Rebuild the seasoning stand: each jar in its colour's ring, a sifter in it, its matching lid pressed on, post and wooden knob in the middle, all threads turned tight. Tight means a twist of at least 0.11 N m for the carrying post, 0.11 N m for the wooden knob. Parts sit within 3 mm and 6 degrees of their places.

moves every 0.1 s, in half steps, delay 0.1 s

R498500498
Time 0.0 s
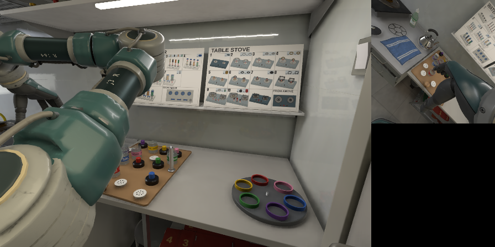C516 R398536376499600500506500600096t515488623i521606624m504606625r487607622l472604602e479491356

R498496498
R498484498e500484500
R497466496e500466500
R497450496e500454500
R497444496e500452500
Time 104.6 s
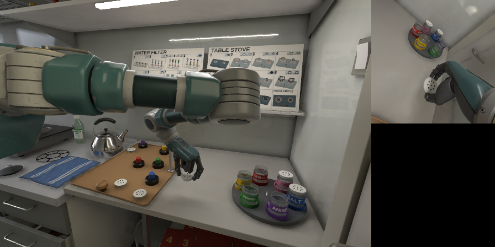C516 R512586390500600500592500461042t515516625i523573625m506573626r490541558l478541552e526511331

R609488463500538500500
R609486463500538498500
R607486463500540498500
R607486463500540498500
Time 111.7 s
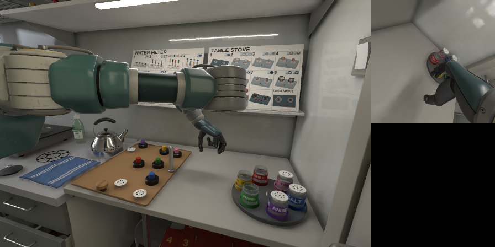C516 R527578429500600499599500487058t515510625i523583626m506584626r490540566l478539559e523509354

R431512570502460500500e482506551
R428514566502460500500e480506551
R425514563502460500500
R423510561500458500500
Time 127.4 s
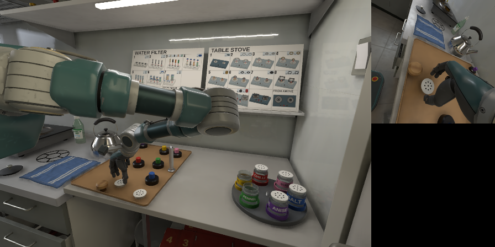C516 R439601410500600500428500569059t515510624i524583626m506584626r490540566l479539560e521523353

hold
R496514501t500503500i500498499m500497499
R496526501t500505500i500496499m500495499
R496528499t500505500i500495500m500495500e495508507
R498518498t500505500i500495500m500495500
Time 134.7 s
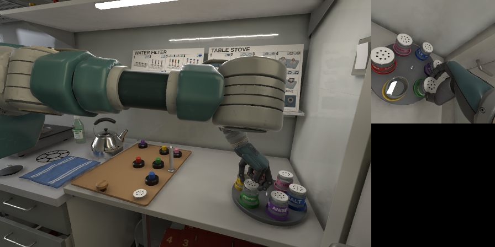C516 R559587380496600504583506445043t516517624i524575625m506575625r490542557l478541553e525509315

R496500501
R498498498500500498500
hold
R498500498
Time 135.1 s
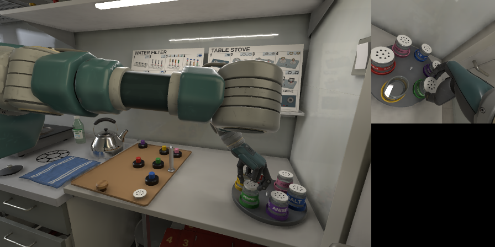C516 R559587380501600500583499445042t516517624i524575625m506575625r490542557l478541553e525510317

R498498498t500503500i500498500m500498500
Rt500501500i500501500m500500501
R498496498t500499500m500501500
R498494498t500499500i500502500m500502500
R498486498t500498500i500502500m500502499
R498472498500500502500t500497500i500503500m500503500
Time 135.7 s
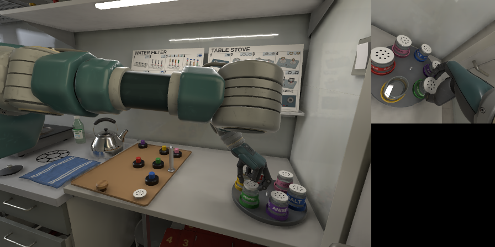C516 R559587380501600500583499445046t515516624i524576625m506577625r490542557l478541553e525510317

R492468502t500495500i500507500m500506500r500499502l500499502
R485474507500500502500r500499504l500499504
R473488516
R458496525l500500503
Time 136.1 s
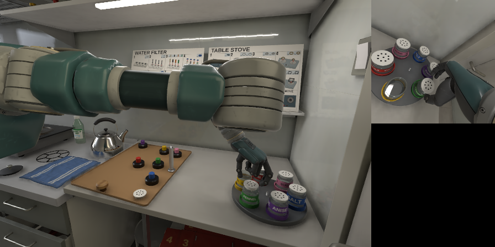C516 R558582381500600500583500445056t515511624i524582625m506582625r490541560l478540555e525509316

R458506525r500500502
R471512516l501500502
R487520505r500500502
R494522499r500500502
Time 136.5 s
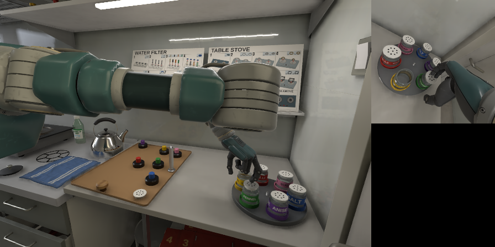C516 R551583386500600500583500445058t515510624i524584625m506583625r490541563l478540558e525511321

R497522496r500500502l500499501
R496522499
R496522499r500499501
Rm500501501r500499501
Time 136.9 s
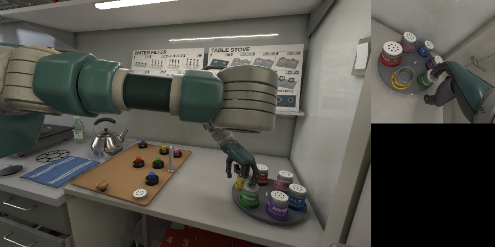C516 R551587386501600500583499445058t515510624i524584625m506583625r490541565l478539559e525512322

hold
Ri499499500l501500500
hold
R498510498
R498502498
R496492499i500499501
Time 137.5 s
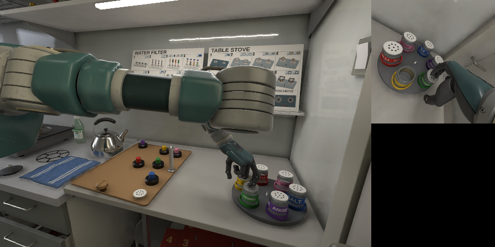C516 R551587386502600500583498445058t515510624i524584625m506583625r490540566l479539559e525512322

R492476500501498504500m501502502
R485460499500494502500
R471454500502482500500m500500499
R459460500502470500500i500501499
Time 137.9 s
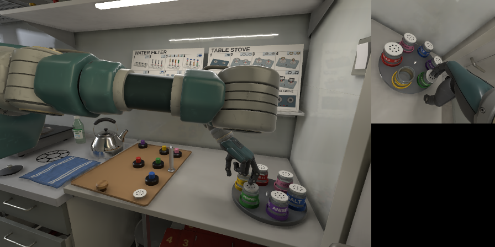C516 R550582386500600499585500447058t515510624i524583626m507585627r490540566l479539559e525510319

R455474501500462500500
R457488501500460500500
R458496503500460502500
R457500501500460502500m500499500
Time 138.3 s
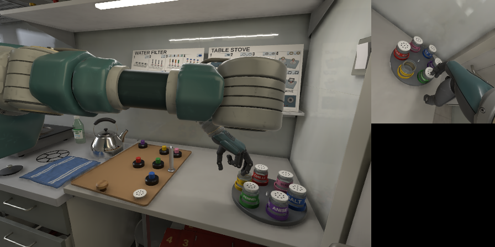C516 R541578386500600500596500471059t515510624i524584625m506584625r490540566l479539559e524508313

R457502501500460500500
R457504501500460500500
R458506503500460500500
R457508501500460500500
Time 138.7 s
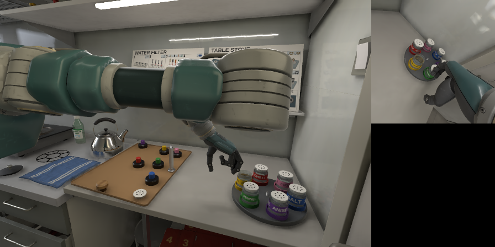C516 R533578387500600500600500498058t515510624i524584625m506583625r490540566l479539559e523506309

R457508501500460500500
R459508500500460502500
R459508500502460502500
R457508501502460500500
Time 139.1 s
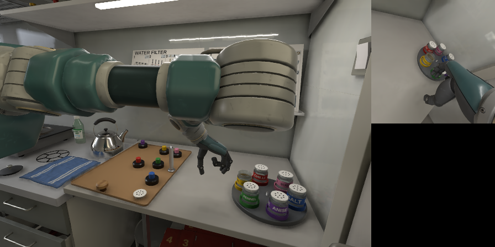C516 R525580388500600499596500526058t515510624i524584625m506583625r490540566l479539559e522505304

R457508501500460500500
R458510503500460500500
R460508502500460500500
R458508503500460502500e494496479
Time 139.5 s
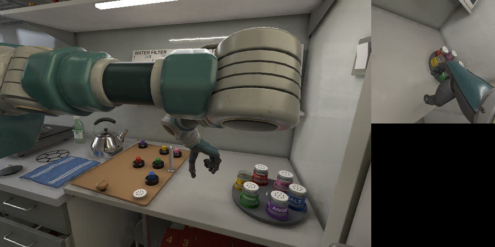C516 R519582388500600500587500549058t515510624i524584625m506583625r490540566l479539559e521504302

R457508501500460502500e494498481
R459508500502462500500e494498481
R460508502502460500500
R460510502500460500500
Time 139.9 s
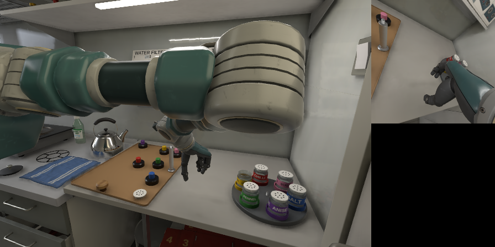C516 R510584389500600500568500573058t515510624i524584625m506583625r490540566l479539559e520503299

R458510503500460500500
R458508503500460502500
R457510501500460502500
R459508500500460500500
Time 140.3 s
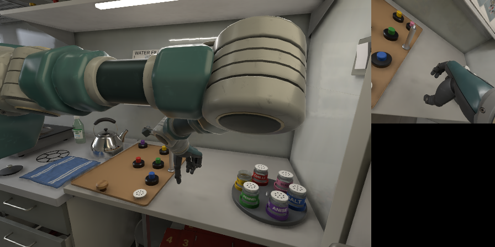C516 R502586390500600500545500590058t515510624i524584625m506583625r490540566l479539559e520502298

R459508500502460500500
R460508502502460500500
R460510502500462502500
R458510503500460502500
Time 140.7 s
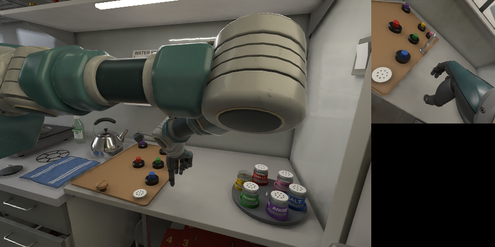C516 R495588390500600500521500598058t515510624i524584625m506583625r490540566l479539559e520502298

R458510503500460500500
R458508503500460500500
R458508503500460500500
R460508502500460500500
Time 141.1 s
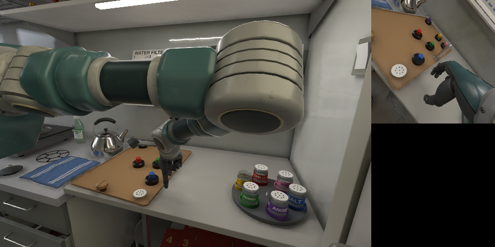C516 R487590391500600500494500600058t515510624i524584625m506583625r490540566l479539559e521503301

R459510500500460500500
R460510502500460500500
R457512501500460500500
R458512503500460500500
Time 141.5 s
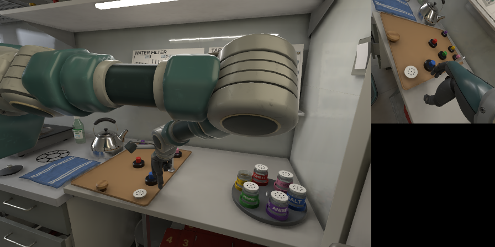C516 R478592392500600500463500593058t515510624i524584625m506583625r490540566l479539559e523507306

R460512502500460500500
R459514500500460500500
R453518500502460500500
R449522502502462502500
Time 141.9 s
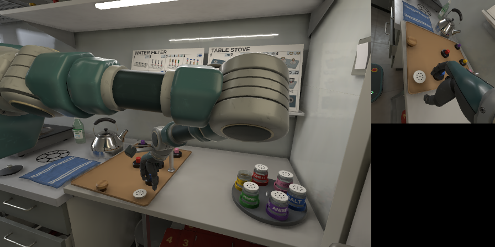C516 R472594392500600499442501581058t515510624i524584625m506583625r490540566l479539559e524510311

R455528501500474500500
R465530501500488500500
R479522498
hold
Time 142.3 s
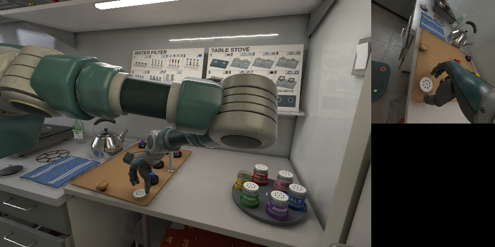C516 R463601393500600500428500569058t515510624i524584625m506583625r490540566l479539559e524517319

R496500499500500500500
hold
hold
R496512501t500505500i500494500m500495500
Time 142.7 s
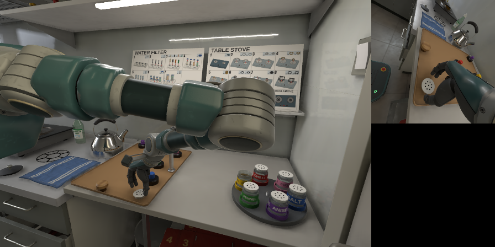C516 R463601393500600500427500569058t515510624i524584625m506583625r490540566l479539559e525517319

R496526501e499508515
R496526501t500505500m500495500e499508515
R498516500t500504500i500495500m500495500e500502508
Rt500504500m500495500
